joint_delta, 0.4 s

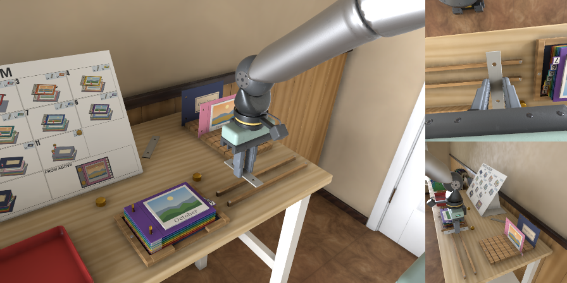R joints -57 34 -39 106 27 50 5, 488 222 68, 1 -1 -100, 1 100 -1, 21. Torso joints 449. Camera 51 685 536, 65 -54 -53, -61 -79 6

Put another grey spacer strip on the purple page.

R432561498380501563611495 T501
